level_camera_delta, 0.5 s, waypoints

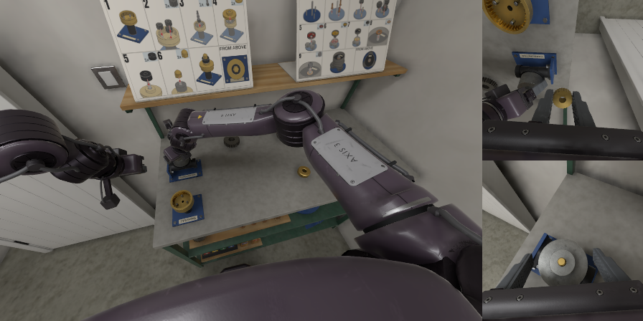R -266 521 449, -42 82 39, 69 0 73, 92. L -328 416 295, -12 85 51, -98 -2 -20, 28. Base. Head -12 51. Camera 1497, 0 78 63, 100 0 0

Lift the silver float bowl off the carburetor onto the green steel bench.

R500513500500500500500 L499500500499500500488 E500500
